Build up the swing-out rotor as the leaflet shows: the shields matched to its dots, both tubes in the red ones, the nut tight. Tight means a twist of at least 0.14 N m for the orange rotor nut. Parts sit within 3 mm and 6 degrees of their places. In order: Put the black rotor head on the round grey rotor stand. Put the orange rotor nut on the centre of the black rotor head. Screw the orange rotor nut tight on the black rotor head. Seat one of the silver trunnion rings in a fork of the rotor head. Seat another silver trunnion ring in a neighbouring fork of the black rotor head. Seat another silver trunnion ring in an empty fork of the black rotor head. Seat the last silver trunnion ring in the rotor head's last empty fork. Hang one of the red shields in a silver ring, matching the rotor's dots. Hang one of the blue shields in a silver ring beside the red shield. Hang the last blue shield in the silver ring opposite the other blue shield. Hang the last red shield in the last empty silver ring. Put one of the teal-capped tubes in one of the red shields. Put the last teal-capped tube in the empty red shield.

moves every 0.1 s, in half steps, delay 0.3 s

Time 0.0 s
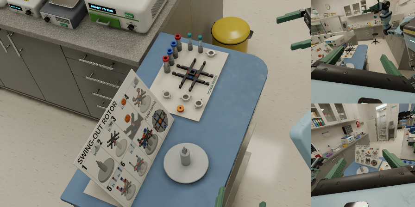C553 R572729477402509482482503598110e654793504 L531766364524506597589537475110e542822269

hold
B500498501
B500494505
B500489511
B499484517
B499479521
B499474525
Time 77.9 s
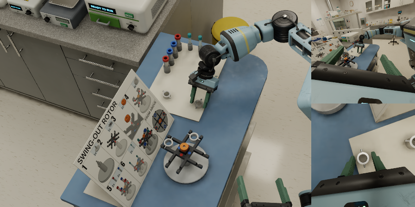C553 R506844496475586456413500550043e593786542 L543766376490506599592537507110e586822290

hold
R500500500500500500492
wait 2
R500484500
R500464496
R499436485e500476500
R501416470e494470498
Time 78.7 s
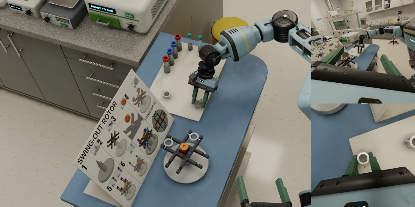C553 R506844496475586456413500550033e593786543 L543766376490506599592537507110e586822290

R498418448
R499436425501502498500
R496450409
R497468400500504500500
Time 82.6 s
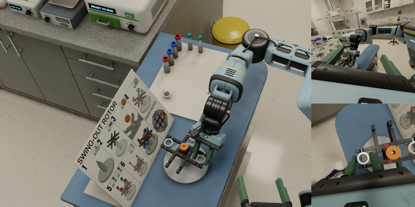C553 R504823420472587458417500556048e559776510 L543766376490506599592537507110e586822290

R502474501
R502446501
R500418500
R500398500e505448493
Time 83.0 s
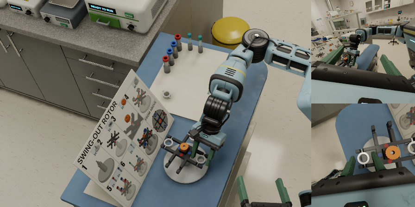C553 R504821421472587458417500556048e559775510 L543766376490506599592537507110e586822290

R500390500
R500390500
R501390498
R501388498
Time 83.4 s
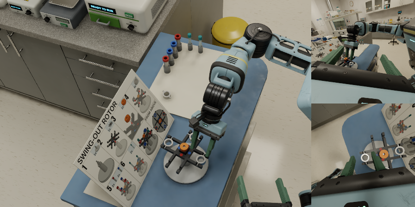C553 R504800421472586458417500556048e560765508 L543765376490506599592538506110e586822290

R502388501
R502388501
R500390500e509442465
R500390500
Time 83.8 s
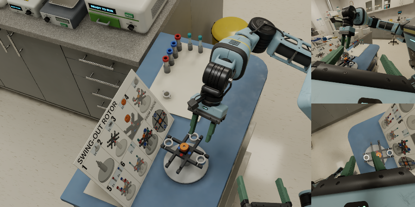C553 R504779420472587458417500556048e560757505 L543766376490506599592537507110e586822290

R500390500
R506412517502494501500
R513456550510484502500
R516506575515478501500
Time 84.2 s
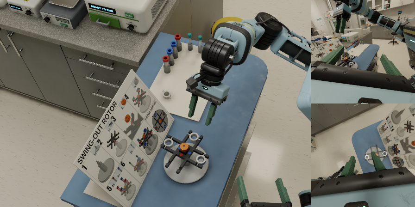C553 R504751421472587458417500556048e562742495 L543765376490506599592537506110e586822290

R519546584516476502500
R518570586516476502500
R519576584516474502500
R522576583516474502500
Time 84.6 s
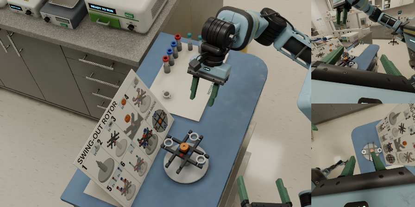C553 R507750435477590463410494543048e565743502 L543766376490506599592537506110e586822290

R520574583516476502500e530540567
R515574583516474502500e531534559
R509576583516474502500
R500580584519474501500
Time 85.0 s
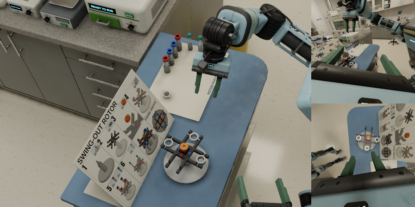C553 R512766453482594470404489524048e570753517 L543766376490506599592537507110e586822290

R491580580519472501500
R480580576518472503500
R470580574518472503500
R460578570516472502500
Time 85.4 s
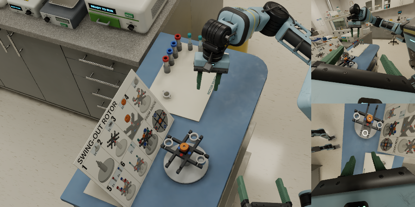C553 R513781469485596478401486504048e574759525 L543766376490506599592537507110e586822290

R450578564516474502500
R442576561518474503500
R438574556518474503500e480518484
R434574554518474503500e473512475
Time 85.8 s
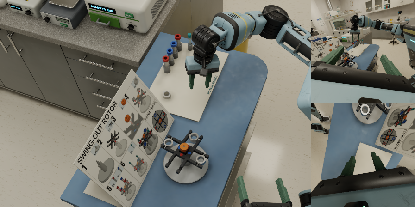C553 R505799485487598487403485481048e576767530 L543766376490506599592537507110e586822290

R430572555516474504500e468518471
R431570553516474504500
R433576552518476503500
R435558546515478506500
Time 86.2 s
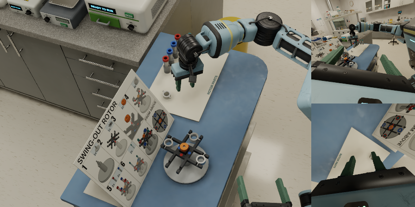C553 R492815498487599498409487461048e572771526 L543765376490506599592538507110e586822290

R446554540511480504500
R461540530509486504500
R474526518507492503500
R484512509504494501500
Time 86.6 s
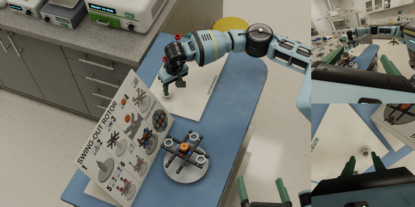C553 R477832510485599507419492442048e562778515 L543765376490506599592537507110e585822290

hold
R498500499
hold
hold
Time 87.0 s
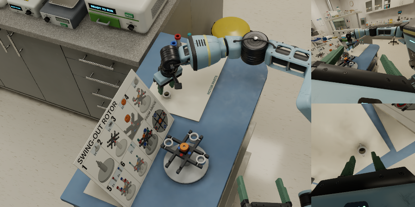C553 R473835512484598509422493438048e559780511 L543766376490506599592537507110e585822290

hold
R500510500
R500524500
R500536500500502500500
R498538499
R498530499
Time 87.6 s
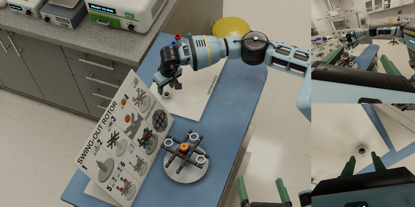C553 R473836512484598509422493438048e559780511 L543766376490506599592537507110e585822290

R500520500
R501510498
hold
R500500500
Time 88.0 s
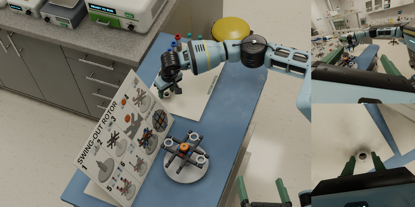C553 R473844512484598509421493439048e559784511 L543766376490506599592537506110e585822290

R500500500502500501479
R500500500
R500500500500500500500
hold
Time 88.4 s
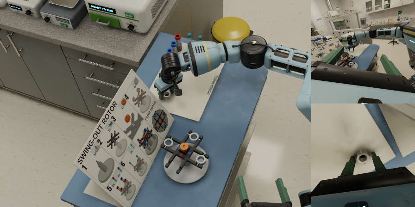C553 R473845512484598509421493439048e559785511 L543766376490506599592537506110e585822290

R500500500
R500500500500500500492
hold
hold
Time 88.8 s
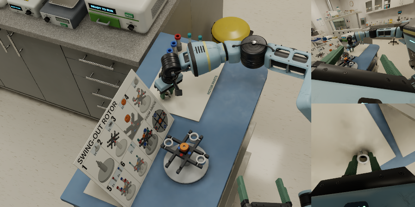C553 R473845512484598510421493439033e559785511 L543766376490506599592537506110e585822290

R500484500
R500462500
R500434500
R503412497
R509402482500498500500
R515408465501496498500
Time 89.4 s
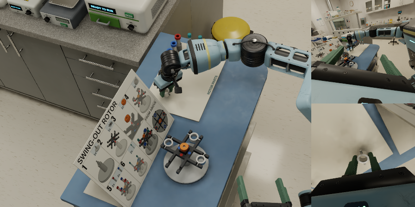C553 R473837512484598510421493439033e559781511 L543766376490506599592537506110e585822290

R527426442501494498500
R536448422501492498500
R542468411503492499500
R543482405501492498500
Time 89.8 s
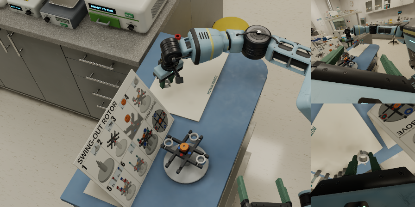C553 R476818505484598510423493437033e561772513 L543766376490506599592537506110e585822290

R540488402501490496500
R534488400501490496500e491484479
R527488395501490498500e484480468
R518488396501490498500
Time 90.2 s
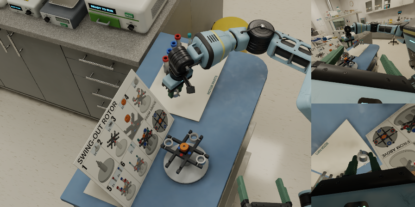C553 R485813487484598510427495432033e563770515 L543766376490506599592537506110e585822290

R508492394501490498500
R500488393501490498500
R491488394501490498500
R482486397501490498500
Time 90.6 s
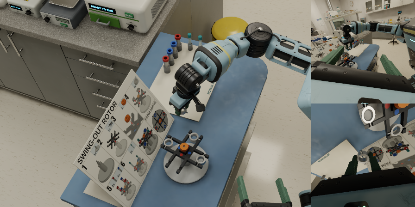C553 R490810465485598510432497427033e559766508 L543766376490506599593537506110e586822290

R475488398503490499500
R473490398502492501500
R472494399502492501500
R473502408500490500500
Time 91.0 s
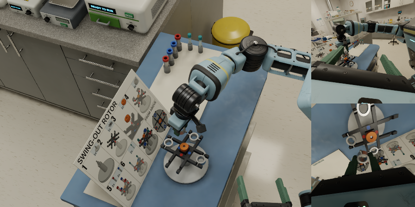C553 R486807439486598510438499421033e551764484 L543766376490506599592537506110e586822290

R481524433
R487542461500496500500
R494538483
R498526495
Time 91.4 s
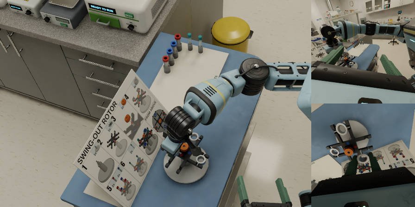C553 R481808419486598510443500418033e550765461 L543766376490506599592537507110e586822290

hold
hold
R500500500
hold
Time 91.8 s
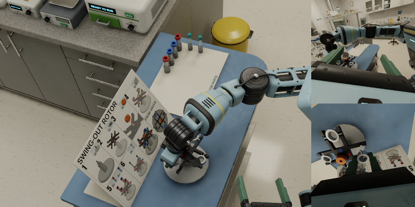C553 R480814417485598510444500417033e549768459 L543766376490506599592537506110e586822290

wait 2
R500510500
R499520502502500501500
R499526502
R500528500
R500528500
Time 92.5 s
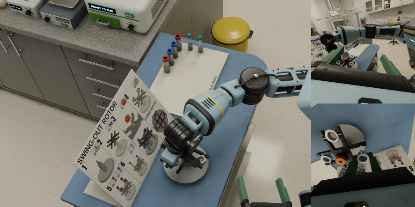C553 R480816417485598510444500417033e549769459 L543766376490506599592538507110e586822290

R500526500
R500520500
R500514500
R500506500
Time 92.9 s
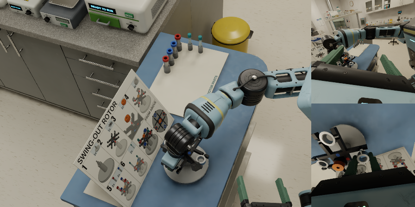C553 R480822417485598511444500417033e549772460 L543766376490506599592537507110e586822290

hold
hold
hold
hold
